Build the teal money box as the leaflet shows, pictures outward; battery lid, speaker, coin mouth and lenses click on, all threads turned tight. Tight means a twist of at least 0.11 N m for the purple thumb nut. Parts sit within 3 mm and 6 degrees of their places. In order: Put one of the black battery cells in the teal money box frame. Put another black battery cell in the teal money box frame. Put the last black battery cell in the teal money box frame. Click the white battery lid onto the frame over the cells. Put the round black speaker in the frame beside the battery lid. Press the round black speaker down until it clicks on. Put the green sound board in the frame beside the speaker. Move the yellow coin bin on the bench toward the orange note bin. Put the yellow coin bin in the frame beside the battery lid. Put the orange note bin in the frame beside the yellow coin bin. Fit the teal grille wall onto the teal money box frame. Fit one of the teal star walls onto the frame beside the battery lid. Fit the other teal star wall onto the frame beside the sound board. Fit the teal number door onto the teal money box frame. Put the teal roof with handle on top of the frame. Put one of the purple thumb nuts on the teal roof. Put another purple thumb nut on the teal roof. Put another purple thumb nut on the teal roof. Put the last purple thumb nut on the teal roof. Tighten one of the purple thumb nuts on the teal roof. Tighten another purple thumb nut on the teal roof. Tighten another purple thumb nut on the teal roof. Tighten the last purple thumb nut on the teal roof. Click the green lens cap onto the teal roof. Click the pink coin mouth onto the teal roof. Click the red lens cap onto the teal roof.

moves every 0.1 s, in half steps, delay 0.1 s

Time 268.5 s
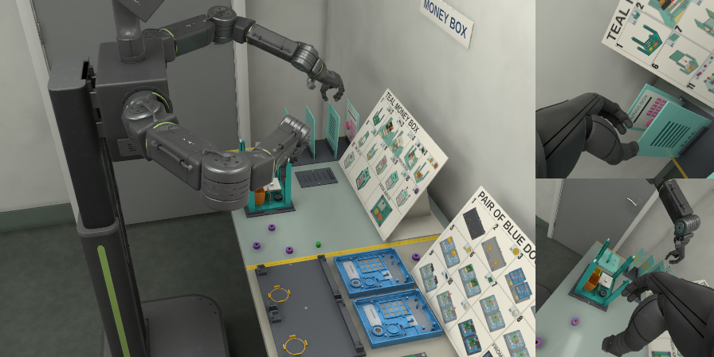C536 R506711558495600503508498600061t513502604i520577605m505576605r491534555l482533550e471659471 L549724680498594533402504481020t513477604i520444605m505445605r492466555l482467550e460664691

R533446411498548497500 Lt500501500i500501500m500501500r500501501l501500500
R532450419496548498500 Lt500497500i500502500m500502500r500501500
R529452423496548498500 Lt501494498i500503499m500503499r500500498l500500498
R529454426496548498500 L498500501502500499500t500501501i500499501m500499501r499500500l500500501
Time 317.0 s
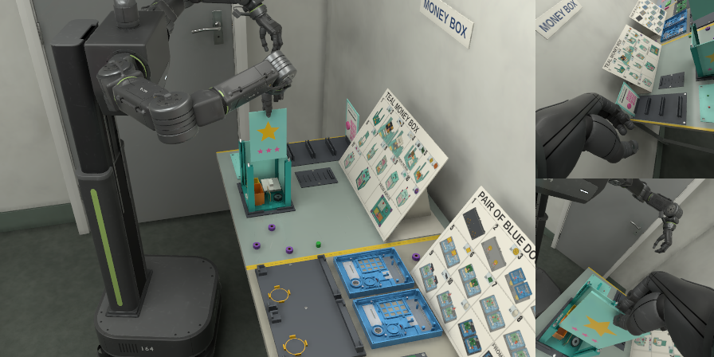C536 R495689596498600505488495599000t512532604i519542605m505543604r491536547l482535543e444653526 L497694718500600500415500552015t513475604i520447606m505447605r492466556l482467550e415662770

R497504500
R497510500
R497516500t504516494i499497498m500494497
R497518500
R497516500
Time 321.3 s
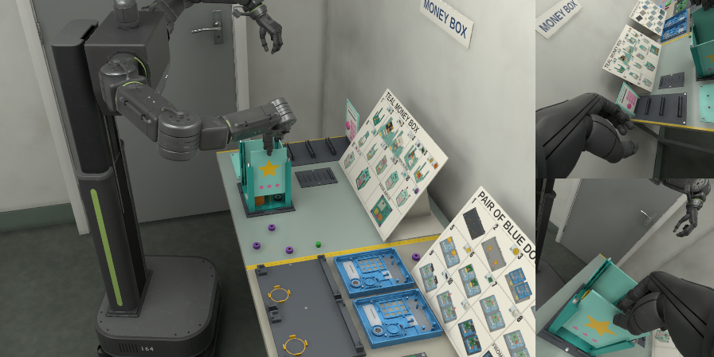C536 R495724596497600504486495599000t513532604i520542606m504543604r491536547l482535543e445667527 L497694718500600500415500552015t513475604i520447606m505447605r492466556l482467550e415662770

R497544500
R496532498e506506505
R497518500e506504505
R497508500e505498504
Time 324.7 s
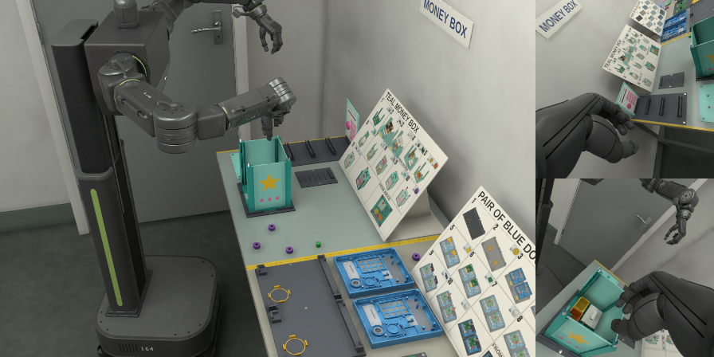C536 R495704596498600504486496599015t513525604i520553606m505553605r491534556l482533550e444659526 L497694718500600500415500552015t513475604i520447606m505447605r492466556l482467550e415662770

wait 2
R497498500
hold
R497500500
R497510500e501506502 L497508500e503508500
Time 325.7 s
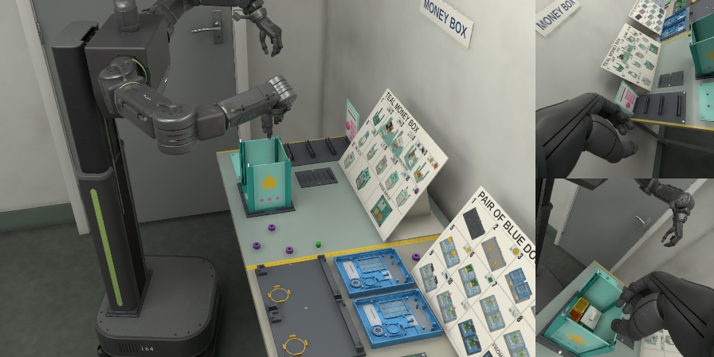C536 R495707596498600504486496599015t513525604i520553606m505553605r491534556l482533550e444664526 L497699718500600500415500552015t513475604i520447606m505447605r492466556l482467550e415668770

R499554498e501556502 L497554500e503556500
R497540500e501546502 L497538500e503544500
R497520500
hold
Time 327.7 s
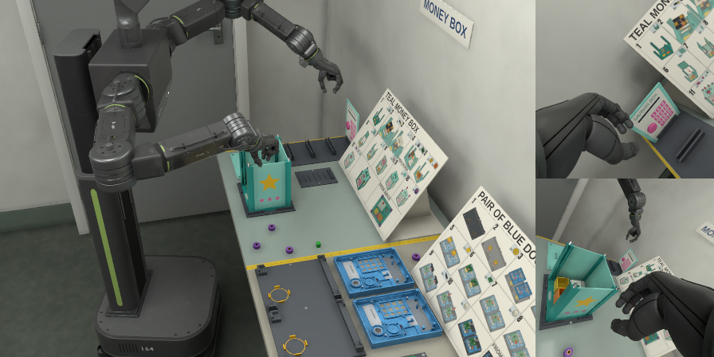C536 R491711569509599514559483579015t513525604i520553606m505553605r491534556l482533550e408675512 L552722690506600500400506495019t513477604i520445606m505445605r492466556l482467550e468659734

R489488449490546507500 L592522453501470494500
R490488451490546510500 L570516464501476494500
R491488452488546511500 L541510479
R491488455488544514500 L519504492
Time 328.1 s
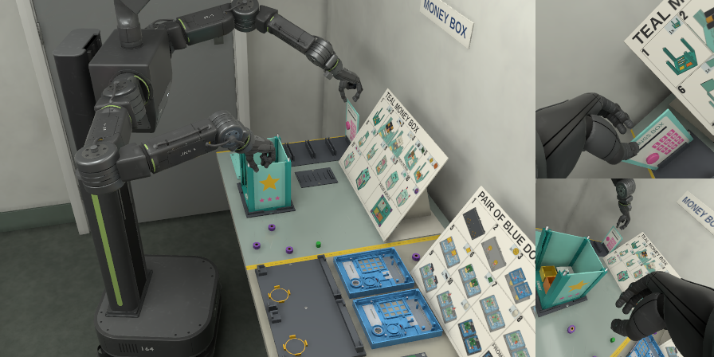C536 R489710560507600506579491561015t513525604i520553606m505553605r491534556l482533550e402676511 L566726683507600502402508481019t513477604i520445606m505445605r492466556l482467550e477664719

R491490460489538512500
R494492467492530513500
R496494481494520509500
hold
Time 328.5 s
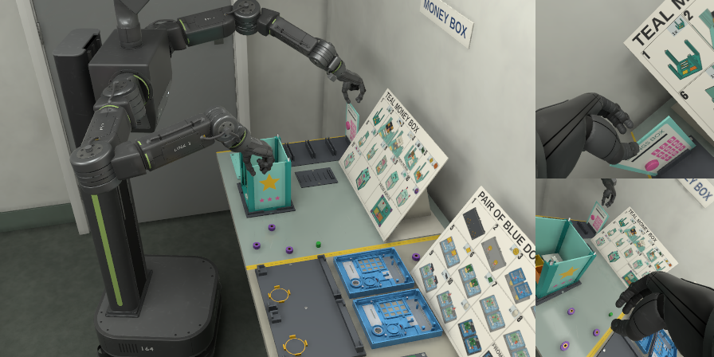C536 R488709554501600501589499545015t513525604i520553606m505553605r491534556l482533550e401675511 L566726683508600502402509480019t513477604i520445606m505445605r492466556l482467550e477665717

hold
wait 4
L498500504
R498498504
L496500505
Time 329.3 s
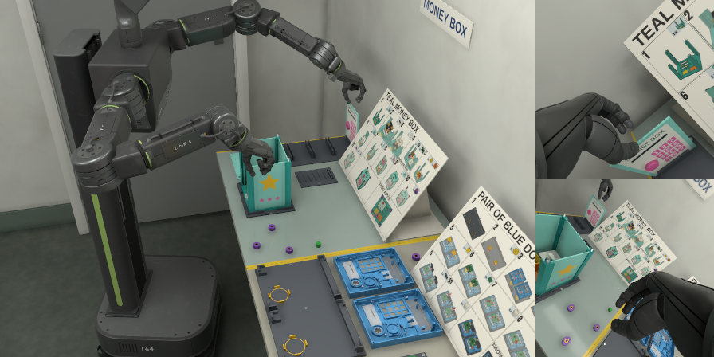C536 R488709553500600500590500543015t513525604i520553606m505553605r491534556l482533550e401675511 L567726683508600502402509480019t513477604i520445606m505445605r492466556l482467550e477665718

hold
L498498504
hold
hold
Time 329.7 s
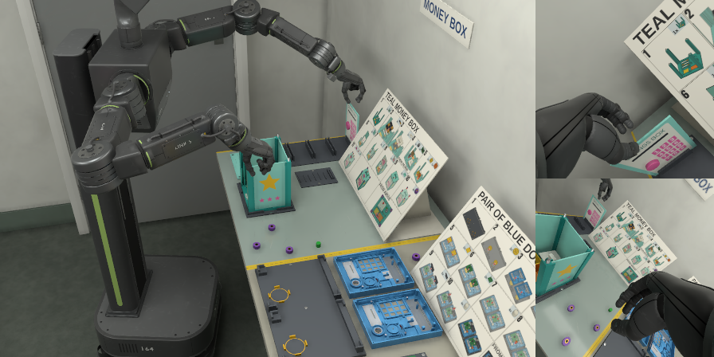C536 R488708554500600500590500543015t513525604i520553606m505553605r491534556l482533550e401675511 L567726684508600502402509480019t513477604i520445606m505445605r492466556l482467550e477665718

L498518501500498497500
L498536501
L498546501500498497500
L500544503
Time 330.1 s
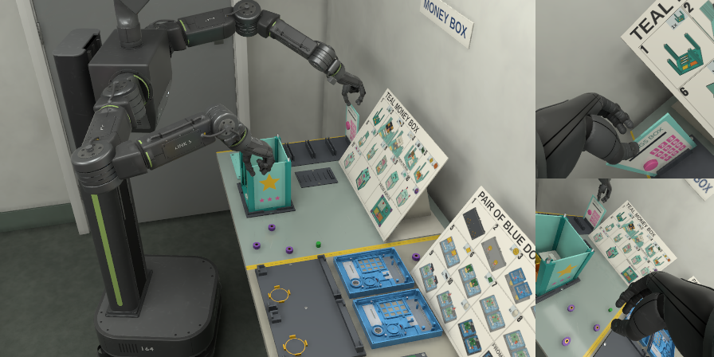C536 R488708554500600500590500543015t513525604i520553606m505553605r491534556l482533550e401675511 L567730684509600502403510479019t513477604i520445606m505445605r492466556l482467550e478668717

L498528501e505512489
L497514502
hold
hold
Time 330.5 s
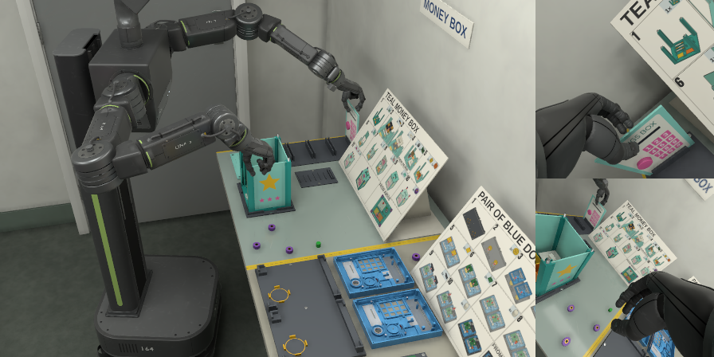C536 R488708554500600500590500543015t513525604i520553606m505553605r491534556l482533550e401675511 L567734684510599502403510479019t513477604i520445606m505445605r492466556l482467550e478669716

hold
Lt500497500i500504500m500502500
Lt500495500i500506500m500504500
Li500506500m500504500
Lt500496500i500506499m500505500
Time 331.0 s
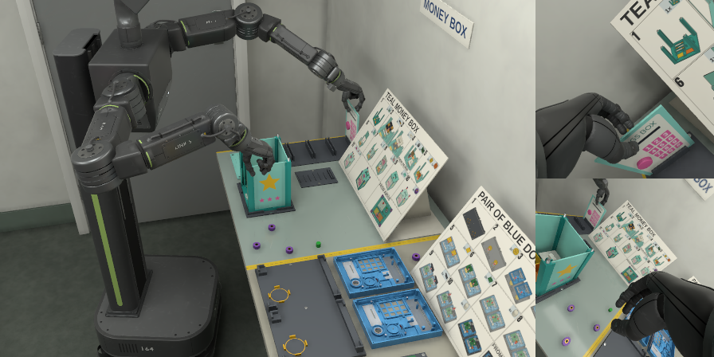C536 R488708554500600500590500543015t513525604i520553606m505553605r491534556l482533550e401675511 L567734684510599502403510479013t513474604i520449606m505447605r492466556l482467550e478669716

Lt500496500i500506499m500505500
Lt500496500i500506500m500505500
Lt500496500m500505500
Lt500496500i500504500m500505500
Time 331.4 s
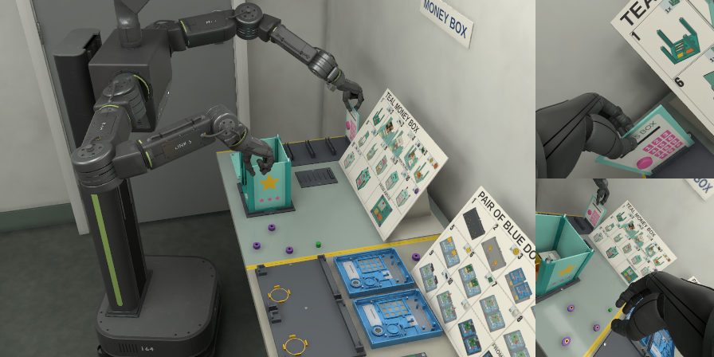C536 R488708554500600500590500543015t513525604i520553606m505553605r491534556l482533550e401675511 L567734684510599502403510479003t513470604i520455606m505453605r492466556l482467550e478669716

Lt500501500i500501499m500505500
Lt500496498i499504498m500501499
Lt501490496i498505498m499502498r500500498l500500498
Lt501485494i498506498m499503497l501500498
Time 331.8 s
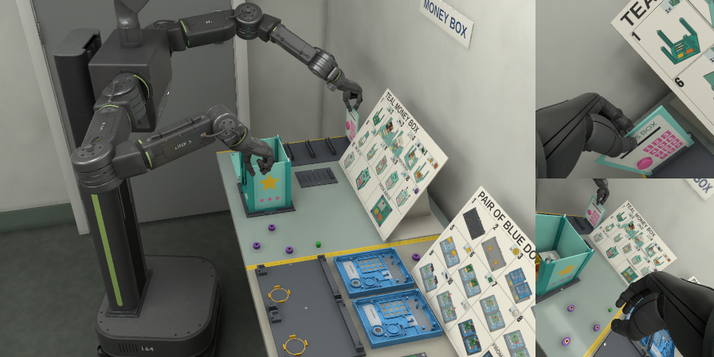C536 R488708554500600500590500543015t513525604i520553606m505553605r491534556l482533550e401675511 L567734684510599502403510479000t513470604i520457605m506456605r492466556l482467550e478669716

Lr500500497
Lt501488496i498507497l501499498
Lr500500498
Lr500500498l500500498
Lr500500498l500500498
hold
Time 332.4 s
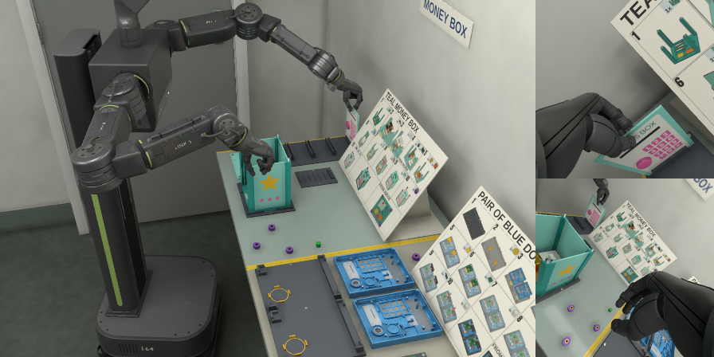C536 R488708554500600500590500543015t513525604i520553606m505553605r491534556l482533550e401675511 L567734684510599502403510479000t513468604i520457605m505456604r492466551l482466545e478669716

Lr500500498l500500498
L498490501
L498472501
L497448502r500499498l500499499
L497430502
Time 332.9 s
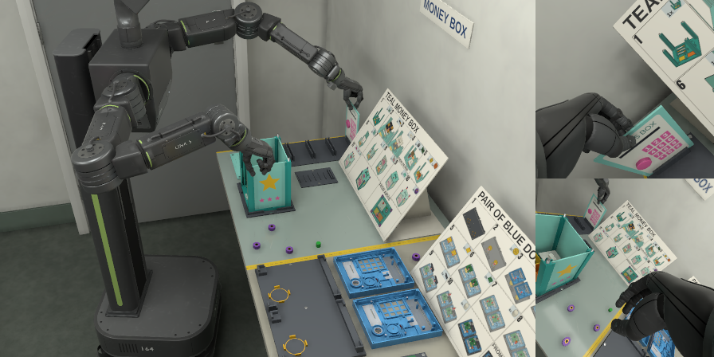C536 R488708554500600500590500543015t513525604i520553606m505553605r491534556l482533550e401675511 L567731684510599502403510479000t513468604i520457605m505456604r492466549l482466544e478667717

L490412497
L479396488e486444508
L458392471
L434404451
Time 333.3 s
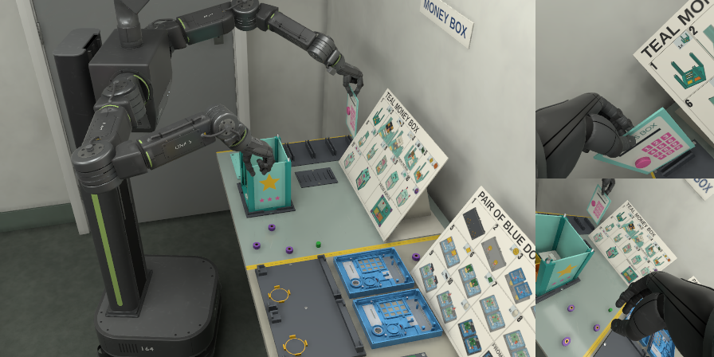C536 R488708554500600500590500543015t513525604i520553606m505553605r491534556l482533550e401675511 L564715682510599502403510479000t512467604i520457605m505455604r492465548l482466543e475658719

L414420436
L402436427500500503500
L396446424e481446497
L393450421e482448488
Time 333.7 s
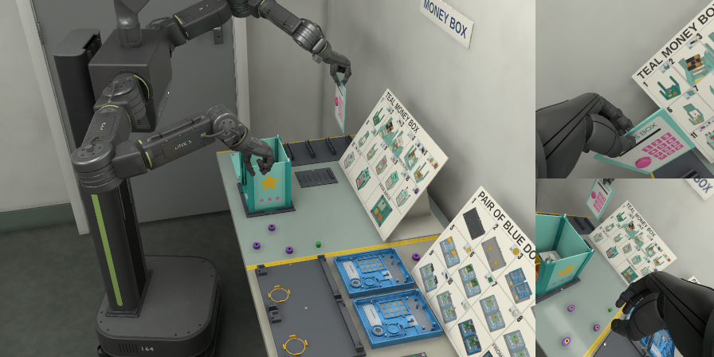C536 R488708554500600500590500543015t513525604i520553606m505553605r491534556l482533550e401675511 L550703670510599502403510479000t512467604i520457605m505455604r492465548l482466543e472649721

L392452419500502503500e482444478
L392452419e479434466
L392452419e472422453
L393452421500500503500r500499499l500499499e465416444
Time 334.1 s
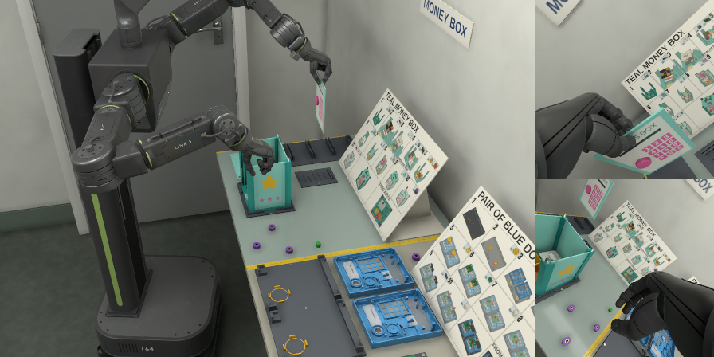C536 R488708554500600500590500543015t513525604i520553606m505553605r491534556l482533550e401675511 L532695656510600502403510479000t512467604i520457605m505455604r492465548l482466543e468638716

L393452421e457412432
L393454421501500504500e448412426
L393454421e446420426
L393454421e451436430
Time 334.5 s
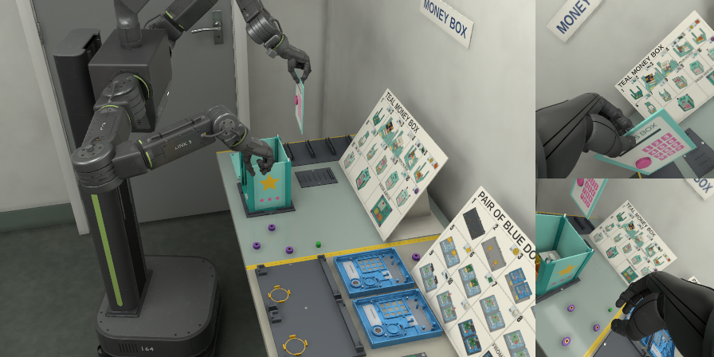C536 R488709553500600500590500543015t513525604i520553606m505553605r491534556l482533550e401675511 L515687643509600502403509479000t512467604i520457605m505455604r492464547l482465542e460623705

L396454421498500504500e454448434
L397456423e445448431
L411472435e451458437
L432498452
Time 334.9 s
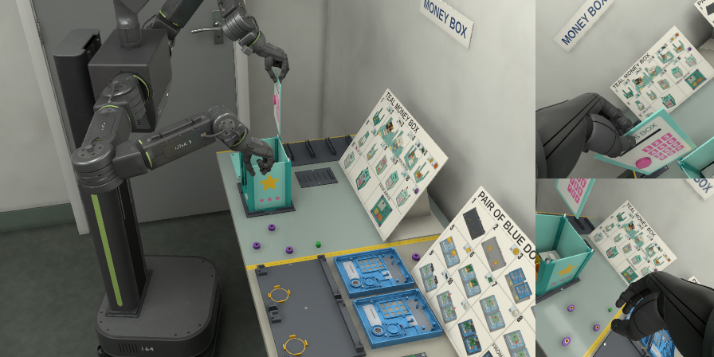C536 R488708554500600500590500543015t513525604i520553606m505553605r491534556l482533550e401675511 L499681630507600501402508479000t512467604i520457605m505455605r492464547l482465542e451614694

L459516473
L482516488
hold
L497502502
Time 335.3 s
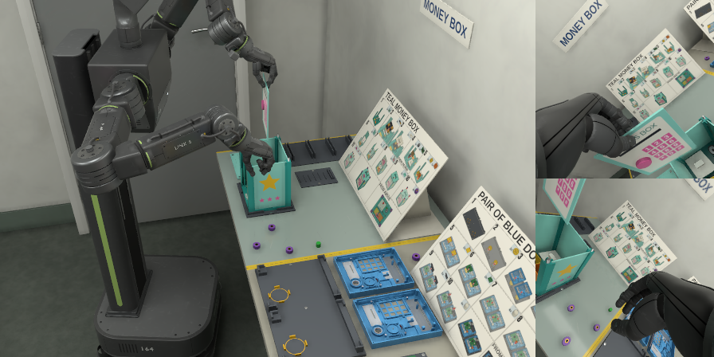C536 R488709554500600500590500543015t513525604i520553606m505553605r491534556l482533550e402675511 L494683626507600501402507479000t512467604i520457605m505455605r492464547l482465542e450613690

hold
hold
B499499500
B494493500
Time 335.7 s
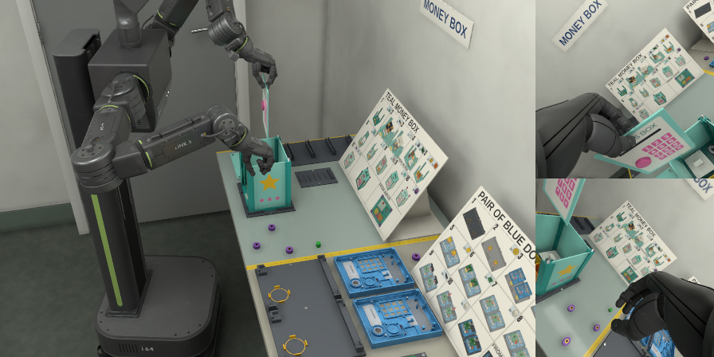C536 R488708553500600500590500543015t513525604i520553606m505553605r491534556l482533550e401675511 L494683626507600501402507479000t512467604i520457605m505455605r492464547l482465542e449613690

B484482501
B475471501
B470465501
B471466500
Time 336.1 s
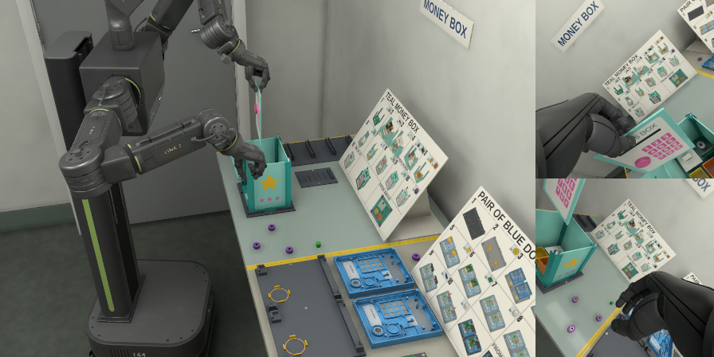C536 R478708544500600499590500543015t513525604i520553606m505553605r491534556l482533550e391675501 L484683617507600501402507479000t512467604i520457605m505455605r492464547l482465542e439613680

B477474500
B488487501
hold
hold
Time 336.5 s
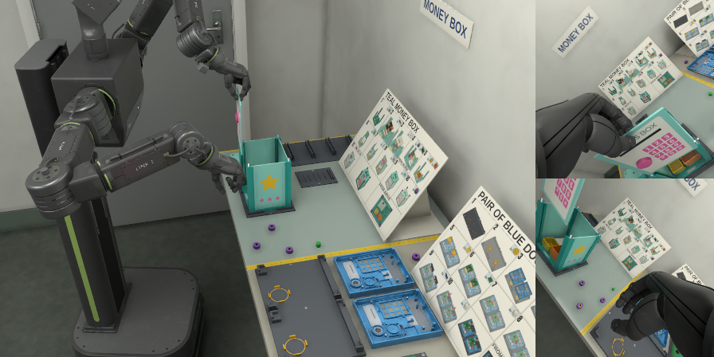C536 R471708536500600500590500544015t513525604i520553606m505553605r491534556l482533550e386675494 L476683609507600501403507479000t512467604i520457605m505455605r492464547l482465542e433613674

hold
hold
R489500491
L492496496
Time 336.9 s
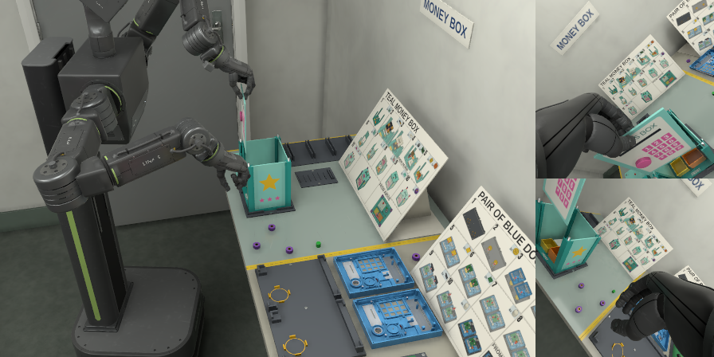C536 R472709537500600500590500544015t513525604i520553606m505553605r491534556l482533550e385675494 L477683609507600501402507479000t512467604i520457605m505455605r492464547l482465542e433613674

hold
hold
hold
hold
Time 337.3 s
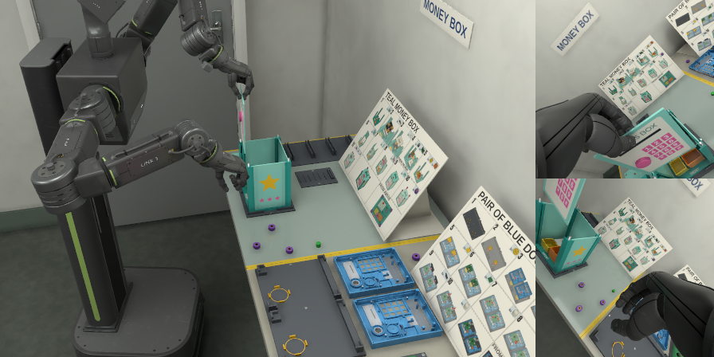C536 R472709537500600500590501544015t513525604i520553606m505553605r491534556l482533550e386675494 L478683610507600501402507479000t512467604i520457605m505455605r492464547l482465542e433613674

hold
L496510498
L497520500
L499528498
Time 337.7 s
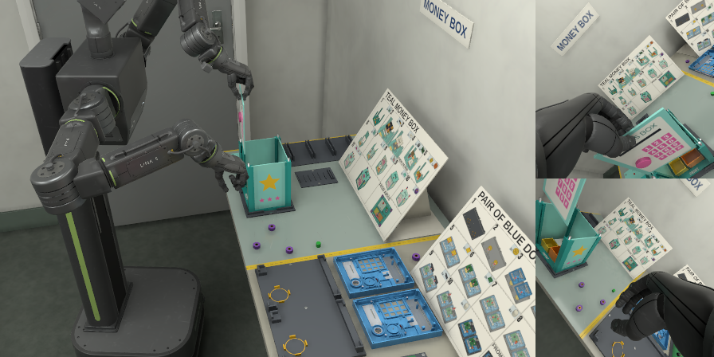C536 R472709537500600500590500544015t513525604i520553606m505553605r491534556l482533550e385675494 L477684609507600501403507479000t512467604i520457605m505455605r492464547l482465542e433614673

L499524498
L498516497
hold
L497502502
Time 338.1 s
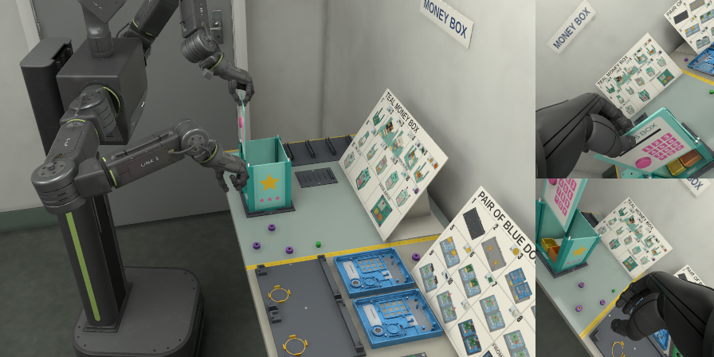C536 R472709537500600500590500544015t513525604i520553606m505553605r491534556l482533550e385675494 L477688608507600501402507479000t512467604i520457605m505455605r492464547l482465542e435615671

hold
hold
hold
hold
L497500502500494497500
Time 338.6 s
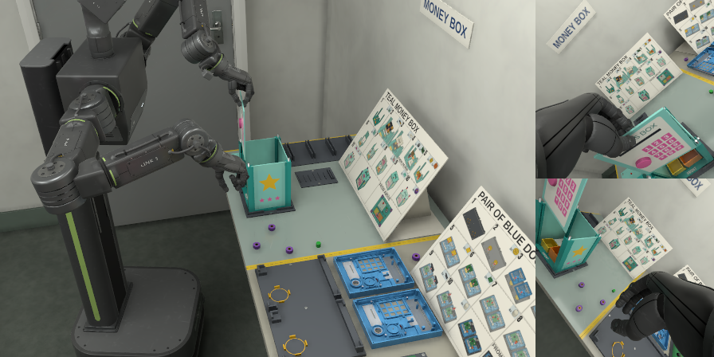C536 R472709537500600500590500544015t513525604i520553606m505553605r491534556l482533550e385675494 L477688609507600501402507479000t512467604i520457605m505455605r492464547l482465542e435615671

L497500502500488497500
L498502504499486496500
L498502504499488496500
L498502504499492498500
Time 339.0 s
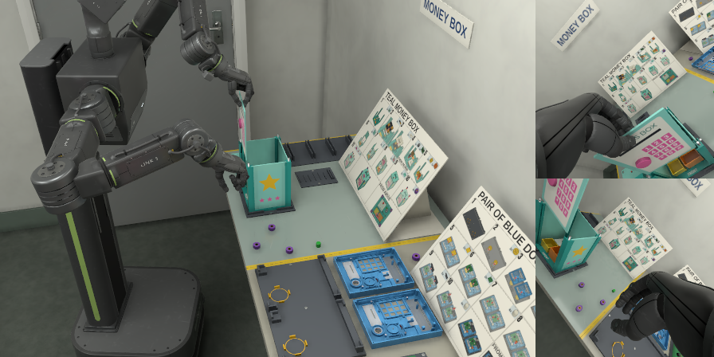C536 R472709537500600500590500544015t513525604i520553606m505553605r491534556l482533550e385675494 L477688609508600502404508473000t512467604i520457605m505455605r492464547l482465542e434615669

hold
L498498501500498500500
L498498501
hold
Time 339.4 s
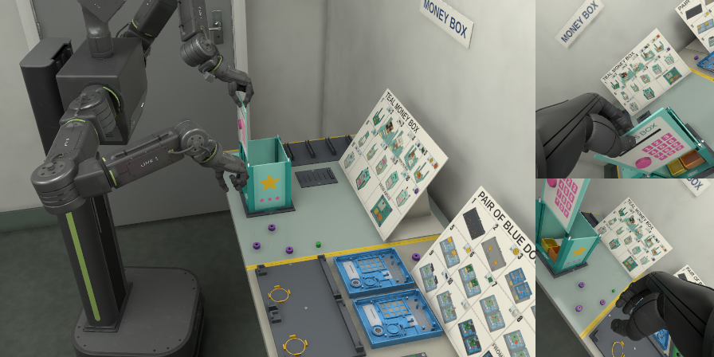C536 R472709537500600500590500544015t513525604i520553606m505553605r491534556l482533550e385675494 L477689609509600502405509471000t512467604i520457605m505455605r492464547l482465542e434615669

hold
L498504504
L498510504497500500500
L498516504
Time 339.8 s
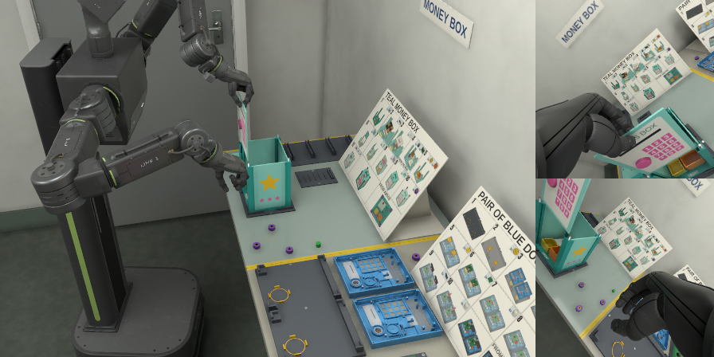C536 R472709537500600500590500544015t513525604i520553606m505553605r491534556l482533550e385675494 L477689609509600502405509471000t512467604i520457605m505455605r492464547l482465542e434615669

L500518503
L497518502
L497516502
L497512502
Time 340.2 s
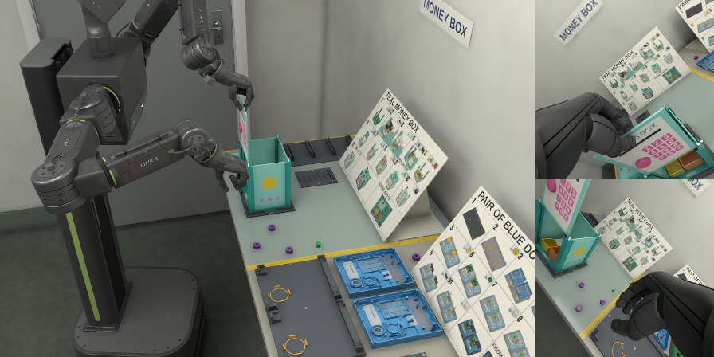C536 R472709537500600500590500544015t513525604i520553606m505553605r491534556l482533550e385675494 L478692609509600501405509471000t512467604i520457605m505455605r492464547l482465542e435616668

hold
hold
hold
hold
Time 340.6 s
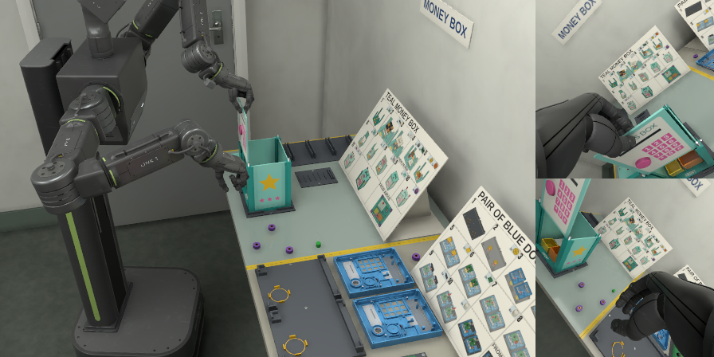C536 R472709537500600500590500544015t513525604i520553606m505553605r491534556l482533550e385675494 L477693609509600501405509471000t512467604i520457605m505455605r492464547l482465542e436616668

L500514503e502504489
L500532503501500502500
L498548504e525524483
L497558502e541538489
L498570504e557556494
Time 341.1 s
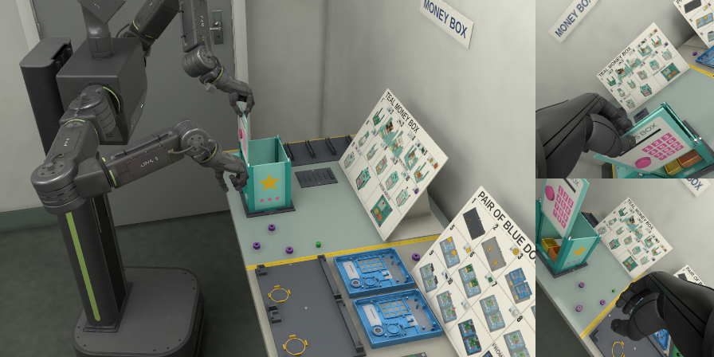C536 R472709537500600500590500544015t513525604i520553606m505553605r491534556l482533550e385675494 L478699609508600501405508471000t512467604i520457605m505455605r492464547l482465542e439619666

L500582503e568572496
L498588501e567578495
L498590501e563582493
L497590502e560588495
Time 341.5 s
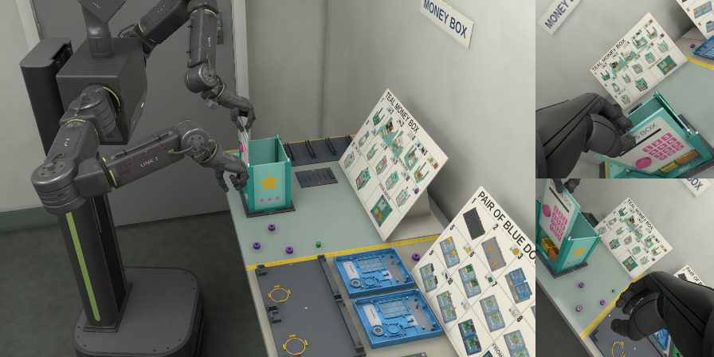C536 R472709537500600500590500544015t513525604i520553606m505553605r491534556l482533550e385675494 L478713609508600502405508471000t512467604i520457605m505455605r492464547l482465542e450631665

L497588502e557594497
L497576502e544580496
L497558502e531564495
L497542502e519544496
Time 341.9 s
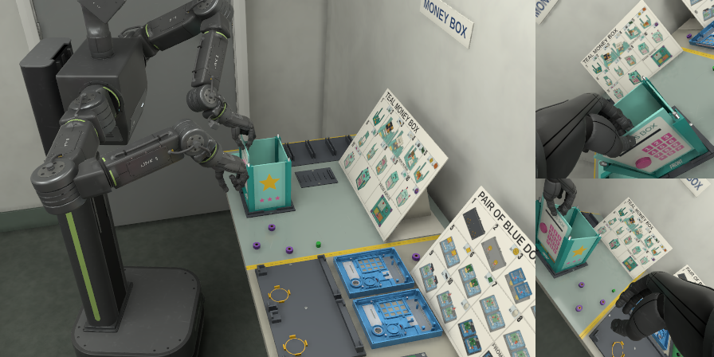C536 R472709537500600500590500544015t513525604i520553606m505553605r491534556l482533550e385675494 L478727609508600502405508471000t512468604i520457605m505455604r492464547l482465542e457644664

L497532502
L500520503
hold
hold
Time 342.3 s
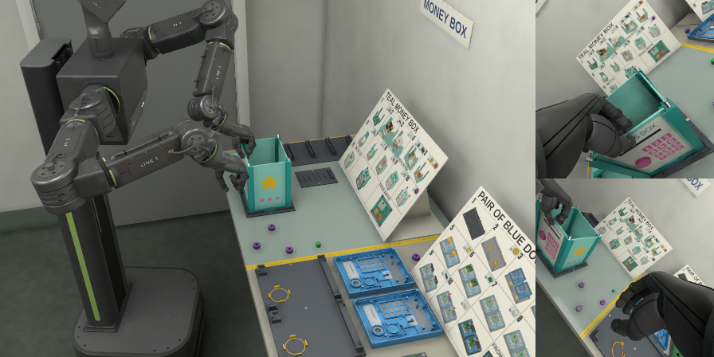C536 R472709537500600500590500544015t513525604i520553606m505553605r491534556l482533550e385675494 L478732609508600501405508471000t512468604i520457605m505455604r492464547l482465542e459648664

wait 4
L500500503
hold
hold
Rt500497500i500503500m500504500 Lt501494498i499504499m500502499
Lt500499500i500499500m500500501
